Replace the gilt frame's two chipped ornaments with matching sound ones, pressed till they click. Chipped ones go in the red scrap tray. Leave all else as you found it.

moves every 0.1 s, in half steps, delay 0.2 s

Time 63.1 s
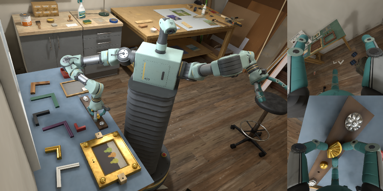C538 R451757508500600500417500445040t500472632i524514632m476514632e400688555 L682652472548546426415503447142t500582647i571459647m429459647e613611465

Rt500504500i496498500
Rt500500499i498499499m502499499
Rt500502498i495497497m504497497
Rt500504497i493495495m507496496
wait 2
R503494503m506496497
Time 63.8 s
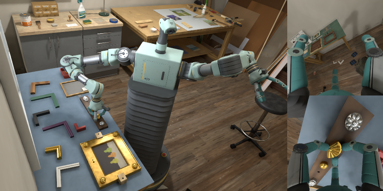C538 R450757508500600500417500445034t500475632i522513632m478513632e400688555 L682652472548546426415503447142t500582647i571459647m429459647e613611465

R503488503
R503478503
R503470503
R504462501
R504462501
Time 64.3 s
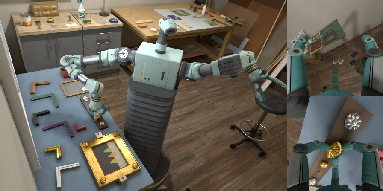C538 R450756508500600500417500445034t500475632i522512632m478513632e400688555 L682652472548546426415503447142t500582647i571459647m429459647e613611465

R502468500
R502478502
hold
R504494501
hold
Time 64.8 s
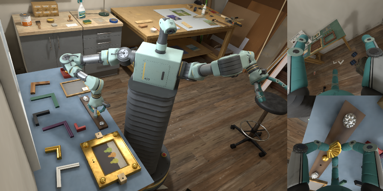C538 R450750508500600500417500445034t500475632i522512632m478512632e399685555 L682652472548546426415503447142t500582647i571459647m429459647e613611465

hold
hold
R504494489
R505490475
R507482448495500503500
R510474424489502506500
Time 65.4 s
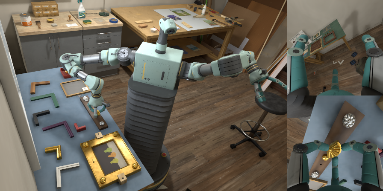C538 R451749507500600500417500445034t500475632i522512632m478512632e399685554 L682652472548546426415503447142t500582647i571459647m429459647e613611465

R512466394479502510500
R515462374469502512500
R517466361462500514500
R516472356458500516500
R517482352465500513500
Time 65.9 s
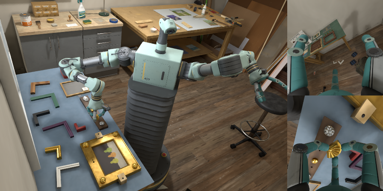C538 R452744491496599490416492446034t500475632i522512632m478512632e401687542 L682652472548546426415503447142t500582647i571459647m429459647e613611465

R516492350474500505500
R516500346495500497500
R514510348514502491500
R515518354527502487500e575508377
R513526362535500487500e588504374
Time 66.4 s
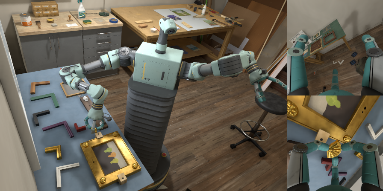C538 R455741460490595470417476449034t500475632i522512632m478512632e408690523 L682652472548546426415503447142t500582647i571459647m429459647e613610465

R513530374535500489500
R510532386531500490500
R509528410524502493500
R507520436515502495500
R504510464
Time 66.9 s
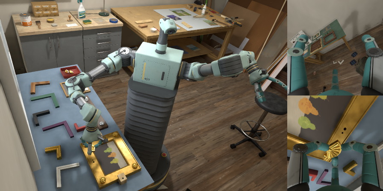C538 R457747432498600493416494446034t500475632i522512632m478512632e425690499 L682652472548546426415503447142t500582647i571459647m429459647e613610465

hold
hold
R502498500
hold
hold
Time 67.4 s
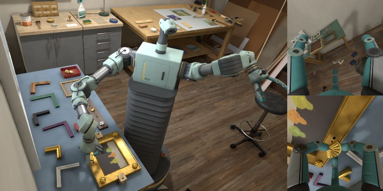C538 R458750423500600500415500447034t500475632i522512632m478512632e434689490 L682652472548546426415503447142t500582647i571459647m429459647e613610466

R506498501
R508500500
R511502498
R513504499
R515506497
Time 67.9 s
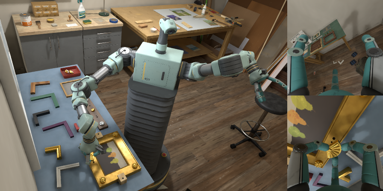C538 R458750423500600500415500447034t500475632i522512632m478512632e435689490 L682652472548546426415503447142t500582647i571459647m429459647e613610466

R515506497
R515506497
R515504497
R515504497
R515504497
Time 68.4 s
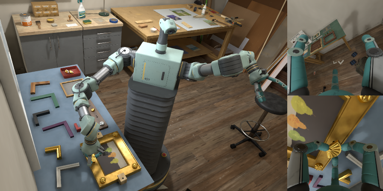C538 R460751421500600500415500447034t500475632i522512632m478512632e437690489 L682652472548546426415503447142t500582647i571459647m429459647e613610466

R513506499
R508506500
R504508501
R502510502t500504499m506495496
R503512503
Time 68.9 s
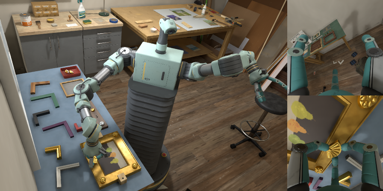C538 R462753420500600500415500447034t500475632i522512632m478512632e439690488 L682652472548546426415503447142t500582647i571459647m429459647e613610466

R503512503
R503516503
R503520505
R503522505t500504499i496495498m506496497
R501522504
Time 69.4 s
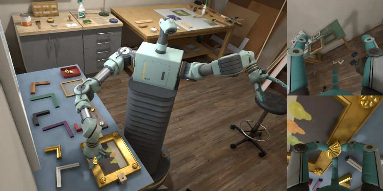C538 R462754420500600499415500447034t500475632i521513631m478512631e439691488 L682652473548546426415503447142t500582647i571459647m429459647e613610466

R501526504
hold
Ri498495499m503496499
Rt500504500i495498499m503498500
Rm503499500
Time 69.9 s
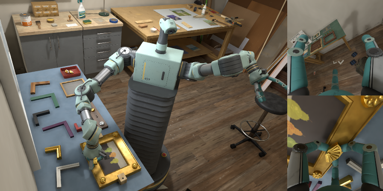C538 R463758420501600500415500447027t500477630i518510630m482510629e440693488 L682652472548546426415503447142t500582647i571459647m429459647e613610465

hold
Rt500504500i496498499m504498499
R502504502
R502498502t500503501i497499500m503499500
R500492502t500502501i498499500m502499500
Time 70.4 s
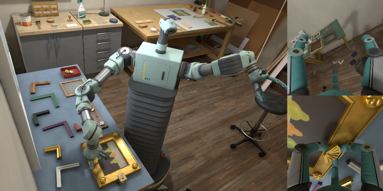C538 R463758420501600499415500447024t500479630i516509630m483509630e440693488 L683652473548546426415503447142t500582647i571459647m429459647e613610466

R498490502t500501501i500500501m500500501
R496490499t500500501
R495492497i501500500m499500500
R493492496i501500500m499500500
R491496496t500500499
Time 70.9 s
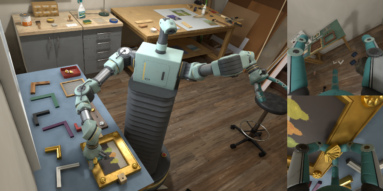C538 R462757420500600500415500447025t500479632i517510632m483510631e440692488 L682652472548546426415503447142t500582647i571459647m429459647e612610466

R491498496t500501499m501500500
R493500496t500501500
Ri499500500m500500501
R500498500
Ri500500501
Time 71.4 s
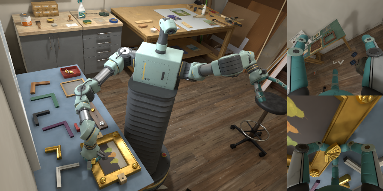C538 R460756419500600500415500447026t500478632i518510632m482511631e440692487 L682652472548546426415503447142t500582647i571459647m429459647e613610466

hold
hold
hold
hold
hold
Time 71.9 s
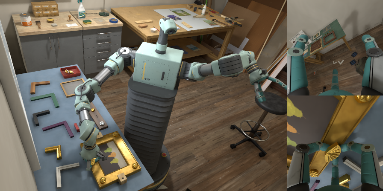C538 R459757418500600500415500447027t500479632i518511633m482511632e440692487 L682652472548546426415503447142t500582647i571459647m429459647e613610466

hold
R503496507
R502496511
R502496511
hold
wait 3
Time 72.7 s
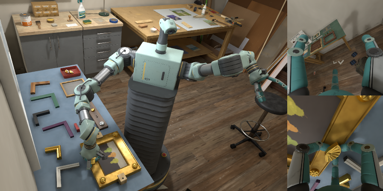C538 R460756419500600499415500447027t500479632i518511633m482511632e439692488 L682652472548546426415503447142t500582647i571459647m429459647e613610466

hold
Rt500499500i501500500m499500500
Rt500497500i502501500m498501500
Rt500496500i504502500m496502500
Rt500495500i504503500m496503500
Rt500492500i508505500m493504500
Rm494503500
Ri505502500
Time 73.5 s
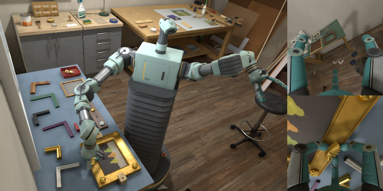C538 R459756419500600500415500447034t500475633i521513633m479513633e439692488 L682652472548546426415503447142t500582647i571459647m429459647e613610466

hold
R503498503
hold
hold
hold
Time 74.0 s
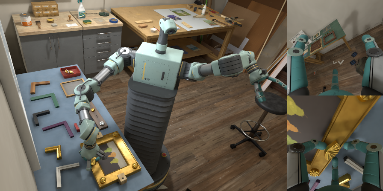C538 R459756419500600500415500447048t500468633i528516633m473516633e439692488 L682652472548546426415503447142t500582647i571459647m429459647e613610466

R505498503
R507498506
R509498506
R509498506
R507496506e511510494
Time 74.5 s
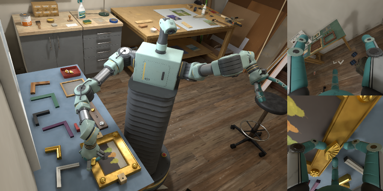C538 R460756419500600500415500447048t500468633i528516633m473516633e439692488 L682652472548546426415503447142t500582647i571459647m429459647e613610466

hold
hold
hold
hold
hold
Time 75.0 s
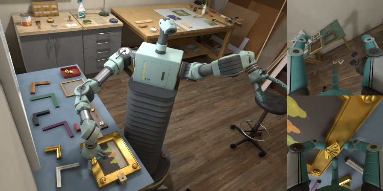C538 R461756420500600500415500447048t500468633i528516633m473516633e439693488 L682652472548546426415503447142t500582647i571459647m429459647e613610466

R505496505
R509492508
R509486508
R509480508
R507476506
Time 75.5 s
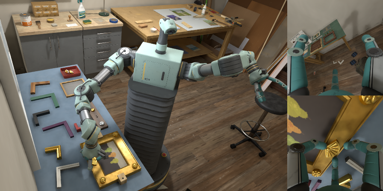C538 R461756420500600500415500447048t500468633i528516633m473516633e439693488 L682652472548546426415503447142t500582647i571459647m429459647e613610466

R507476506
R507478506
R505482505
hold
R503492503
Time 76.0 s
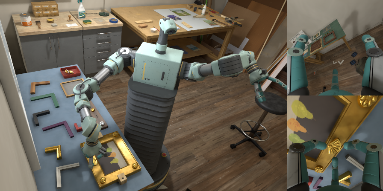C538 R462752421500600499415500447048t500468633i528516633m473516633e438691488 L682652472548546426415503447142t500582647i571459647m429459647e613610466

hold
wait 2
Rt500504500i497498500m504498500
Rt500512500i490494500m510494500
Rt500511500m510494500
Rt500511500i489494500m511494500
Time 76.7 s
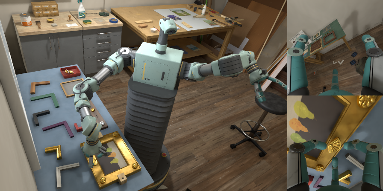C538 R462751421500600500415500447047t500469633i527516633m473515633e438690488 L682652472548546426415503447142t500582647i571459647m429459647e613610466

Rt500502499i496498498m503498498
Rt500508495i488493492m511494492
Rt500501500i497499500m502499500
Rt500502501
Rt500500501i499499501m501499501
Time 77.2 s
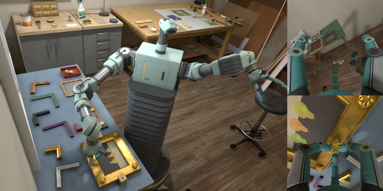C538 R462751421500600500415500447018t500482631i515508631m486508630e438690488 L682652472548546426415503447142t500582647i571459647m429459647e613610466

Rt500509495i488493491m512493492
Rt500502499i497498498m503498499
R503502503t500499502i504502503m496502503
R503508503i507505505
R503512503
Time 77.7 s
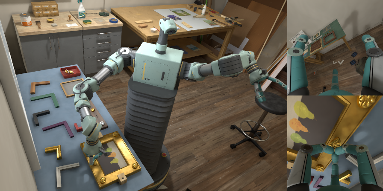C538 R462751421500600500415500447001t500489629i507503627m493503628e438690488 L682652472548546426415503447142t500582647i571459647m429459647e613610466

R503512503
R502512502
R502514502
R501514504
R503514505
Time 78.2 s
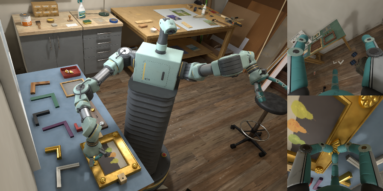C538 R462753421500600499415500447014t500485632i513508632m487507632e438691488 L682652472548546426415503447142t500582647i571459647m429459647e613610466

R503518505
R503522505t500499501
R502524502i500500501m500501501
R502528502m500501502
R502534502i500500501m500500501
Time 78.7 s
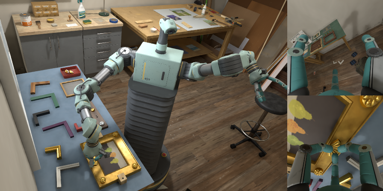C538 R462754421500600499415500447014t500485631i513508632m487507631e439692488 L683652473548546426415503447142t500582647i571459647m429459647e613610466

R502500500500500500500t500502500i497498499m503498499
R502500502502500500500t500505498i493496496m507496496
Rt500506497i491494494m509495495
Rt500505498
Ri495497498m505498498
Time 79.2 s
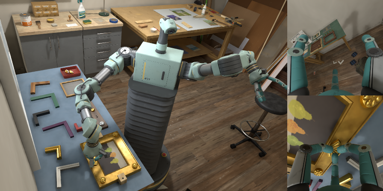C538 R462755421500600499415500447009t500487630i511506630m489506630e439692488 L683652473548546426415503447142t500582647i571459647m429459647e612611465

hold
Rt500494504i505504505m495505505
R503494505t500486505i513508505m487509505
R503488503t500479503i520512503m480512504 L504502501
R505476505t500474507i528516511m473515511
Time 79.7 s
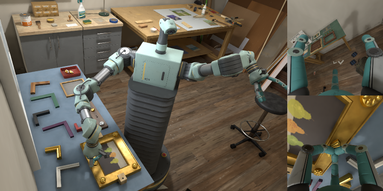C538 R462755421500600499415500447001t500490629i507504629m493504628e439692488 L682652473548546426415503447142t500582647i571459647m429459647e613610466

R505460507498500502500t500466513i523513513m478512513
R506438522489500502500t500480513i514508512m486508512
R510418539479500504500t500493508i506504506m494504506
R512408560468500507500t500504502
R517408575459500508500t500504500i500500501
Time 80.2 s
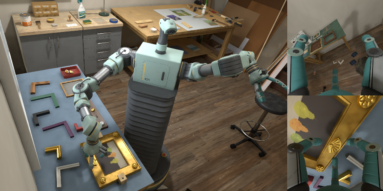C538 R463750421500600498415499447075t500451644i538522644m462522644e436689489 L682652472548546426415503447142t500582647i571459647m429459647e613610466

R519412586455500509500
R522416590451500510500e427472574
R522420590451500510500e434460570
R520432578459500508500
R518450561470500506500
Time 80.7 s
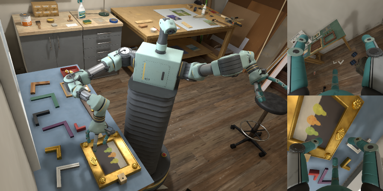C538 R465732435494595471416480450075t500454647i539523647m461523646e420684502 L682652473548546426415503447142t500582647i571459647m429459647e613610466

R511470537483500503500
hold
hold
hold
hold
